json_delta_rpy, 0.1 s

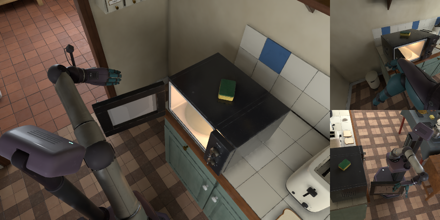R 268 595 313, 43 52 -74, 79 -61 4, 96, tips 15 -12 123, 21 104 125, 4 106 125, -13 107 122, -28 105 102. Camera 85 -180 1042, 32 50 -81, 83 -56 -2

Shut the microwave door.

{"arm": {"position": {"x": -8.6, "y": 4.1, "z": -15.9}, "rotation": {"roll": 0.1, "pitch": 0.3, "yaw": 0.6}}}
